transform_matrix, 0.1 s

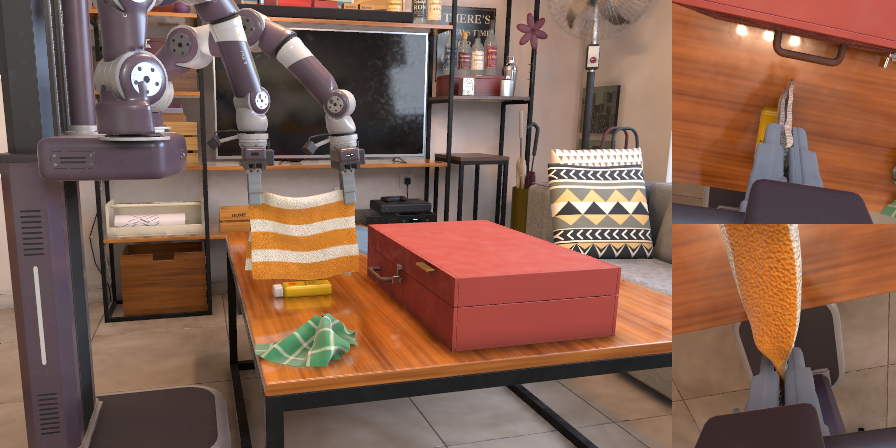R 303 -30 239, 1 0 -100, -2 -100 0, 8. L 527 -36 236, 11 1 -99, 0 -100 -1, 7. Base. Camera 169 -1345 423, 24 95 -18, 97 -24 0
right matrix: 1.000 -0.024 0.005 0.303 -0.024 -1.000 0.001 -0.030 0.005 -0.002 -1.000 0.239; gripper: 0.008
left matrix: 0.994 0.000 0.108 0.527 -0.001 -1.000 0.007 -0.036 0.108 -0.007 -0.994 0.236; gripper: 0.007
base: 0.000 0.000 0.000

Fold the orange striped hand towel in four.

right matrix: 1.000 -0.023 0.005 0.302 -0.023 -1.000 0.002 -0.011 0.005 -0.002 -1.000 0.240; gripper: 0.001
left matrix: 0.994 0.001 0.108 0.527 0.000 -1.000 0.007 -0.018 0.108 -0.007 -0.994 0.236; gripper: 0.004
